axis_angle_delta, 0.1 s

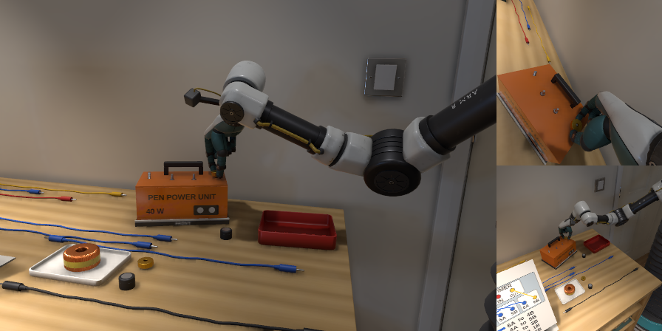R 496 -560 928, 0 0 -100, 43 -90 0, 9, tips 15 30 125, 15 65 126, 7 44 67, -10 40 59, -21 40 54. Base. Camera 454 262 1138, -4 -97 -23, -100 3 3

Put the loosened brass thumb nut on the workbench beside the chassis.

position: -0.1 0.0 0.1; rotation: 0.00 0.00 1.00 28.5; gripper: 0.0; thumb: 0.1 1.8 -0.6; index: 0.3 -2.0 -0.7; middle: 0.0 0.0 -0.3; ring: 0.0 0.1 -0.1; little: 0.0 0.1 -0.2
base: 0.0 0.0 0.0
